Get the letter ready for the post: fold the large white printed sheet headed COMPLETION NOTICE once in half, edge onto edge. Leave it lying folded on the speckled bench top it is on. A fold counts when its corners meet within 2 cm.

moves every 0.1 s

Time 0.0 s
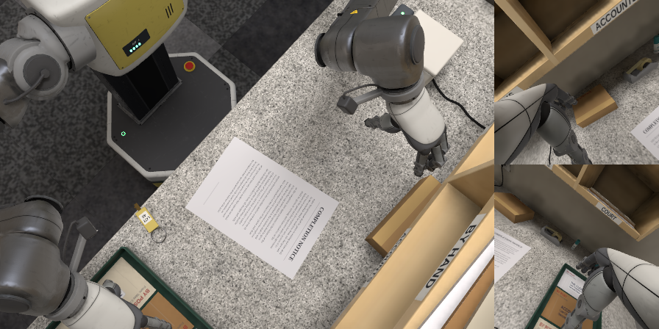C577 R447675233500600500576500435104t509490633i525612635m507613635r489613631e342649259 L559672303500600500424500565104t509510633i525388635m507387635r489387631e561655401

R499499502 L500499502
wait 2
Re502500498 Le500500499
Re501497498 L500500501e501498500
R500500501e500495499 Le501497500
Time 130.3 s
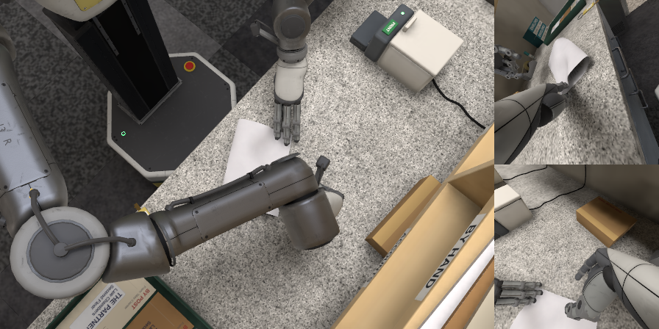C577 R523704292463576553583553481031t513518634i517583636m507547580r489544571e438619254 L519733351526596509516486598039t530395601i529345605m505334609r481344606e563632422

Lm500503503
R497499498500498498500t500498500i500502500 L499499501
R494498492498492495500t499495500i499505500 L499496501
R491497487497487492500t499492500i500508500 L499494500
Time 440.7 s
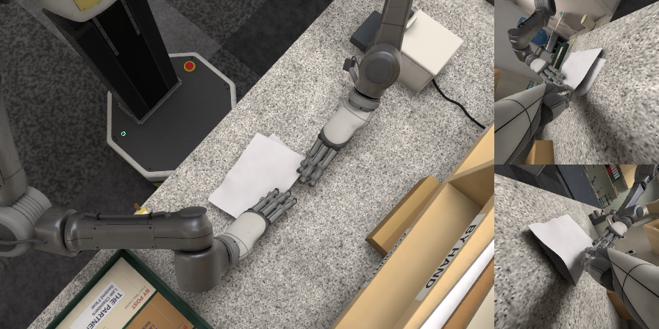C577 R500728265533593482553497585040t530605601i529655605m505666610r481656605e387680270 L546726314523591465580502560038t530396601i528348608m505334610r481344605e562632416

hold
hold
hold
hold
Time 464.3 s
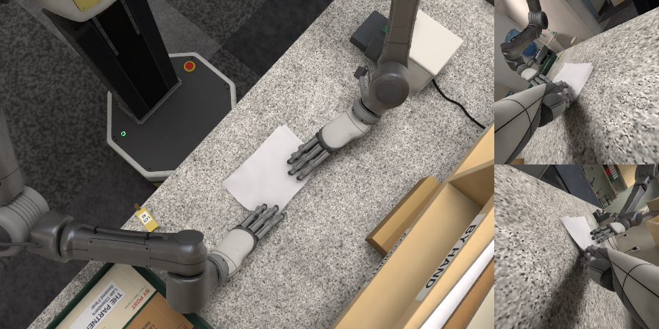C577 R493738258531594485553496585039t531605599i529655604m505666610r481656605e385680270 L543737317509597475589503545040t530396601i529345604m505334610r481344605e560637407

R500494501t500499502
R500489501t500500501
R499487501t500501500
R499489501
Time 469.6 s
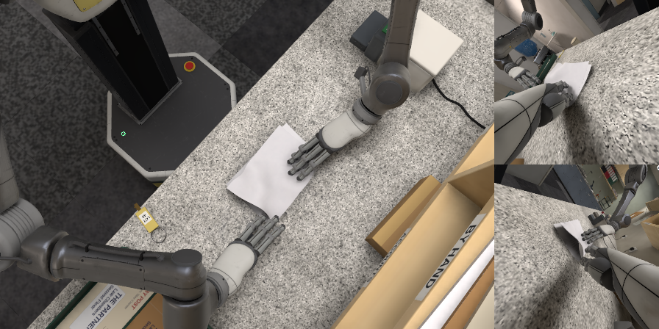C577 R493725250528595488551496586040t530604601i529655604m505666610r481656605e387672263 L543737317509597475589504545039t530395601i529345605m505334610r481344605e560637407

R500484504
R501483506
R503488508
R507494513
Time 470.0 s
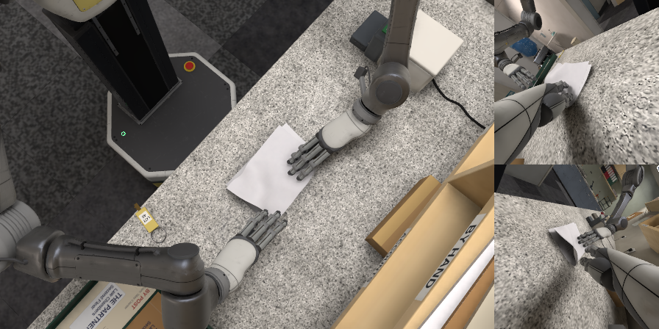C577 R494720253528595487551496586040t530604601i529655604m505666610r481656605e387671262 L543737317509597475589504545039t530395601i529345605m505334610r481344605e560637407

R512498519
R516500525
R519501528
R517501526
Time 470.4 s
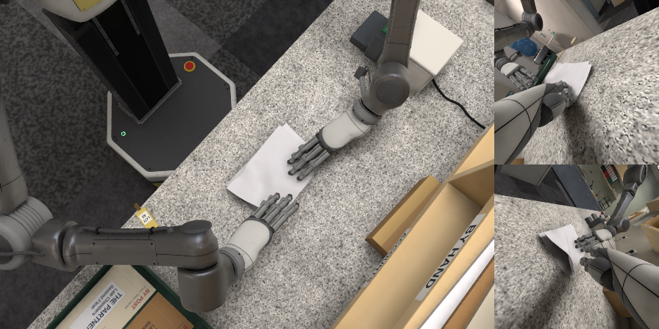C577 R500720261528595487551496586040t530604601i529655604m505666610r481656605e391674264 L543737317509597475589504545039t530395601i529345605m505334610r481344605e560637407

R515501522
R509502515
R504504507
R501507503500500500500
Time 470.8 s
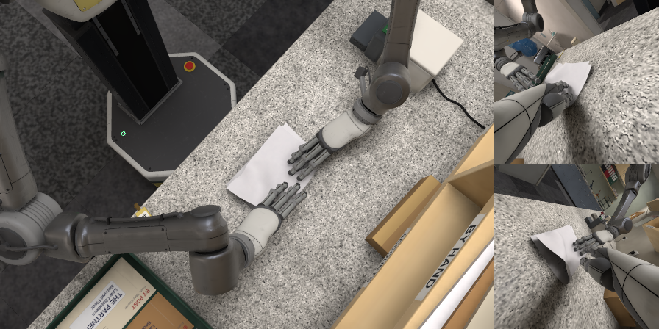C577 R504721268528595487551496586040t530604601i529655604m505666610r481656605e394676266 L543737317509597475589504545039t530395601i529345605m505334610r481344605e560637407

R501510501
R501512501
R501513501
R501513500
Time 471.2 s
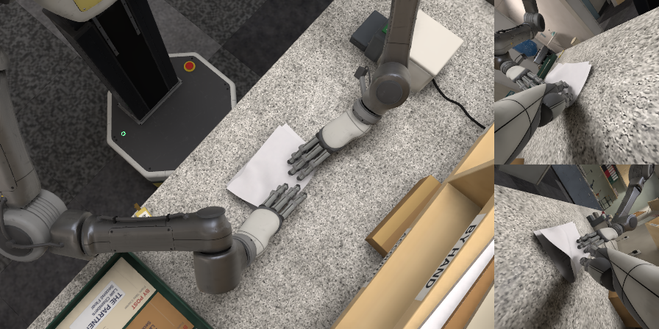C577 R505727268527595488551496586040t530604601i529655604m505666610r481656605e396678268 L543737317509597475589504545039t530395601i529345605m505334610r481344605e560637407

R500512500
R500510500
R500509501
R500508500
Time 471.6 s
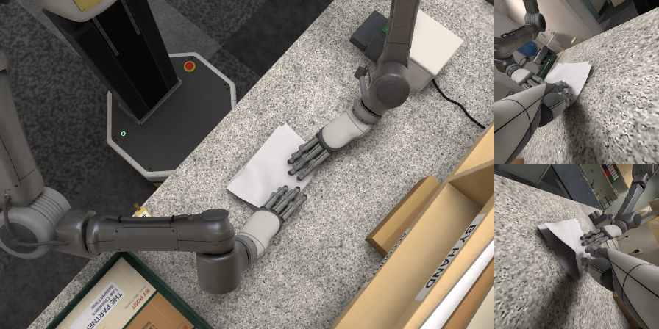C577 R505732267527595488551496586040t530604601i529655604m505666610r481656605e396679269 L543737317509597475589504545039t530395601i529345605m505334610r481344605e560637407

R500508500
R500507500
R500507500
R500506500
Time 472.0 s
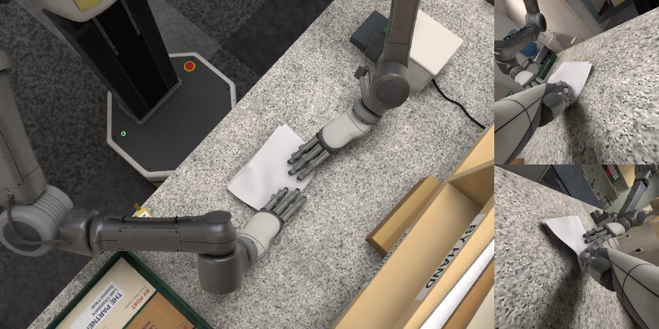C577 R506736267528595487551496586040t530604601i529655604m505666610r481656605e397680270 L543737317509597475589504545039t530395601i529345605m505334610r481344605e560637407

R499505501
hold
hold
R500499501
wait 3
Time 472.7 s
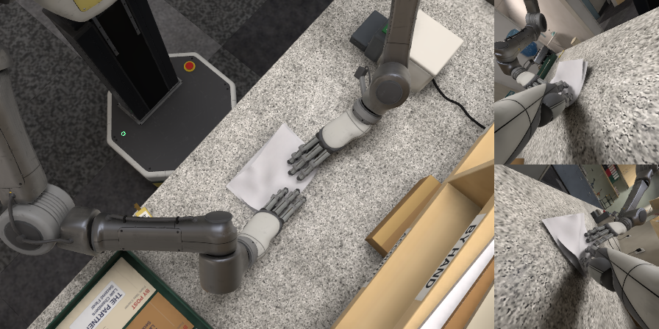C577 R506737267528595487551496586040t530605601i529655604m505666610r481656605e397680270 L543737317509597475589504545039t530395601i529345605m505334610r481344605e560637407

L499497501
L499494501
L500491500
L500490500
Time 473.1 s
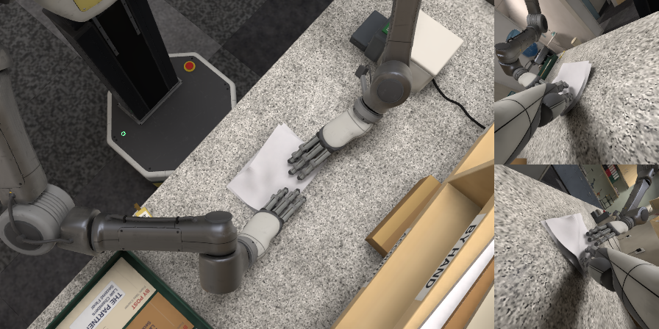C577 R506737267528595487551496586040t530605601i529655604m505666610r481656605e397680270 L544734317509596475589504545039t530395601i529345605m505334610r481344605e560636407

L499489501
L499488501
L499486501
L499484501
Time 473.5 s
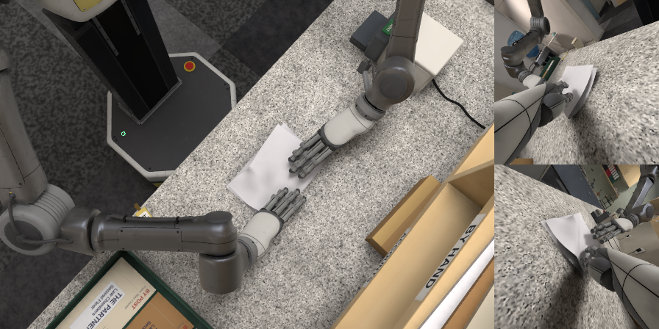C577 R506737267528595487551496586040t530605601i529655604m505666610r481656605e397680270 L543729317509596475589504545039t530395601i529345605m505334610r481344605e561632408

L499482502
L498481503
L497483502
L496487503
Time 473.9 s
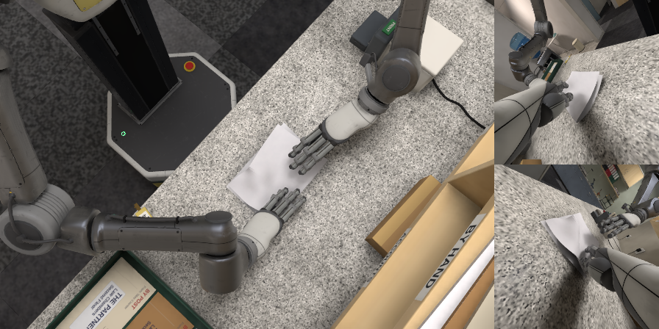C577 R506737267528595487551496586040t530605601i529655604m505666610r481656605e397680270 L543723318509597475589503545039t530395601i529345605m505334610r481344605e563626410

L494492505500497500500
L490495508500495500500
L484497513500494500500
L479498517500494500500
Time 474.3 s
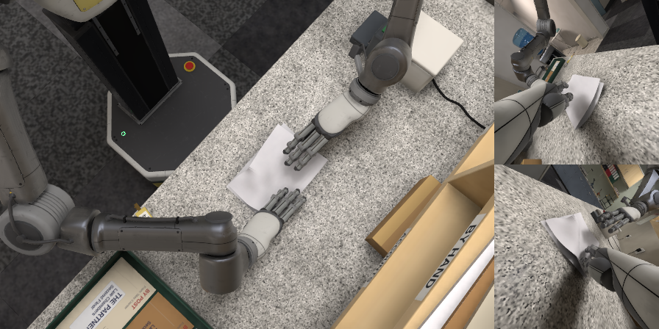C577 R506737267528595488551496586040t530605601i529655604m505666610r481656605e397680270 L539721321511597476586503551039t530395601i529345605m505334610r481344605e564623413

L475499520500494500500
L475499520500494500500
L483499514500496500500
L493499506
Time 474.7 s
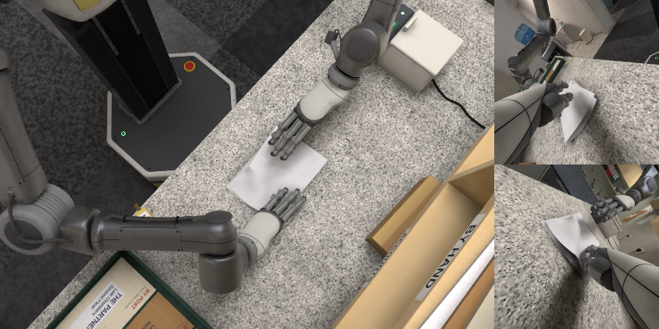C577 R506737267528595487551496586040t530605601i529655604m505666610r481656605e397680270 L530721328513596477582503558039t530395601i529345605m505334610r481344605e565620417

hold
hold
hold
hold
